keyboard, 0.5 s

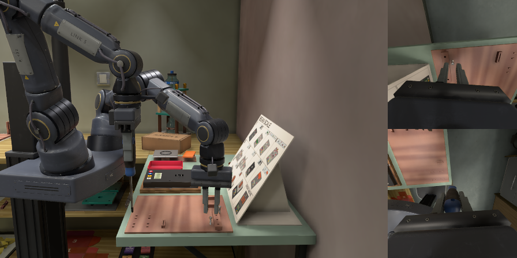R -161 216 763, 0 100 0, 3 0 -100, 33. L 52 393 826, 0 100 0, -99 0 14, 18. Base. Camera 443, 0 19 98, 100 -1 0

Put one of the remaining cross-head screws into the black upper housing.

R> x33
